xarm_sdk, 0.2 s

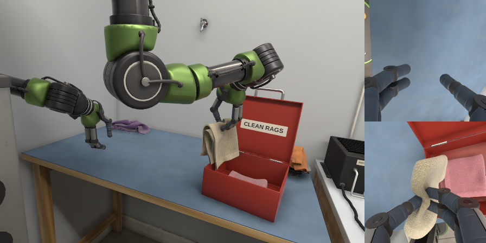R 436 -333 215, 25 15 -96, -22 -95 -21, 2, tips 0 -11 144, 12 8 145, -12 7 146. L 336 74 108, 44 -5 -90, 89 13 43, 44, tips 0 31 145, 12 -30 146, -12 -30 146. Base. Camera -257 -481 397, 89 38 -25, 41 -91 7
right.set_servo_cartesian([436.4, -333.3, 215.0, -167.9, -11.7, -15.7])
right.set_gripper_position(14)
right.move_thumb(0.0, -11.5, 143.6)
right.move_index(11.5, 8.3, 145.2)
right.move_middle(-11.5, 7.0, 146.3)
left.set_servo_cartesian([336.2, 74.0, 108.3, 154.4, 5.9, 95.2])
left.set_gripper_position(299)
left.move_thumb(0.0, 31.1, 145.3)
left.move_index(11.5, -30.3, 146.3)
left.move_middle(-11.5, -30.2, 146.3)
base.move(0.0, 0.0, 0.0)

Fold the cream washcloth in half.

right.set_servo_cartesian([443.7, -281.9, 234.6, -164.3, -9.3, -13.3])
right.set_gripper_position(0)
right.move_thumb(0.0, 9.8, 132.5)
right.move_index(11.5, -8.6, 137.9)
right.move_middle(-11.5, -11.9, 136.7)
left.set_servo_cartesian([336.5, 73.7, 108.2, 154.4, 5.9, 95.2])
left.set_gripper_position(300)
left.move_index(11.5, -30.7, 146.4)
left.move_middle(-11.5, -30.6, 146.3)
base.move(-0.1, 0.1, 0.0)
